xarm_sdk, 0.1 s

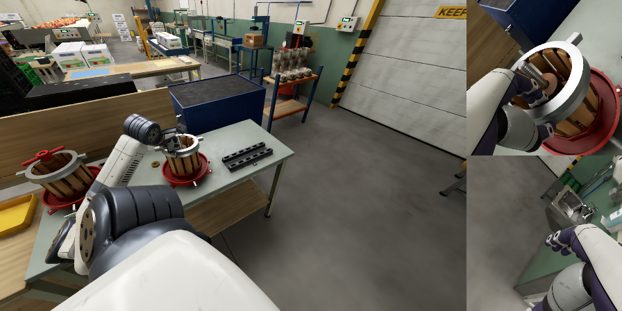R 491 -426 548, 0 0 -100, 100 0 0, 96, tips 15 -12 123, 21 106 124, 4 106 125, -13 107 122, -28 104 102. L 245 598 199, 7 -4 -100, -56 -83 0, 11, tips 15 -39 123, 22 -67 124, 8 -63 123, -10 -43 56, -21 -42 51. Head 50 43. Camera 104 63 649, 48 56 -68, 76 -65 0
right.set_servo_cartesian([490.5, -426.3, 548.4, 180.0, 0.0, 90.0])
right.set_gripper_position(850)
right.move_thumb(14.9, -12.0, 123.1)
right.move_index(21.1, 105.6, 124.2)
right.move_middle(3.9, 106.3, 125.3)
right.move_ring(-12.5, 106.7, 121.6)
right.move_little(-28.1, 104.4, 102.2)
left.set_servo_cartesian([245.3, 598.0, 198.7, -179.7, -4.5, -33.8])
left.set_gripper_position(98)
left.move_thumb(14.8, -38.8, 123.3)
left.move_index(22.0, -67.0, 124.3)
left.move_middle(8.3, -62.8, 122.7)
left.move_ring(-9.7, -43.0, 56.0)
left.move_little(-21.2, -41.8, 50.6)
head.move(49.6, 42.5)

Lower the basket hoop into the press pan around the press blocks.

right.set_servo_cartesian([490.8, -425.9, 548.4, 180.0, 0.0, 90.0])
left.set_servo_cartesian([245.4, 598.3, 198.2, -179.7, -4.5, -33.8])
left.set_gripper_position(129)
left.move_thumb(14.8, -39.2, 123.3)
left.move_index(23.5, -71.0, 123.3)
left.move_middle(7.5, -66.1, 122.1)
left.move_ring(-10.0, -42.4, 55.8)
left.move_little(-21.1, -41.3, 50.8)
head.move(49.5, 42.5)
